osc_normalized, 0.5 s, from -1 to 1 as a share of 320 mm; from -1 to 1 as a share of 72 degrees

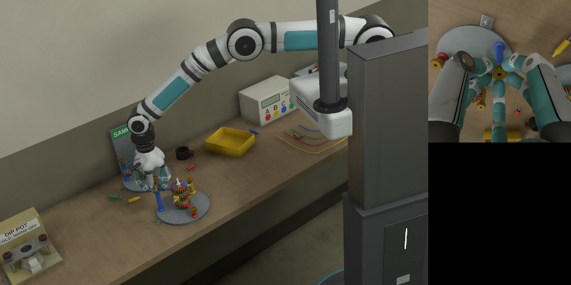R 242 679 110, 0 0 -100, 97 -25 0, 22, tips 0 -19 146, 18 -6 146, 11 16 146, -11 14 145, -19 -6 146. Base. Camera -1180 730 1078, 84 -16 -51, -27 -95 -14

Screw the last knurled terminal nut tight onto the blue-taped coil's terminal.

[-0.002, 0.000, 0.001, -0.001, 0.000, 0.796, 0.72, 0.000, 0.000, 0.000, 0.000, 0.000, 0.000, 0.000, 0.000, 0.000, 0.000, 0.000, 0.000, 0.000, 0.000, 0.000, 0.000, 0.000, 0.000]
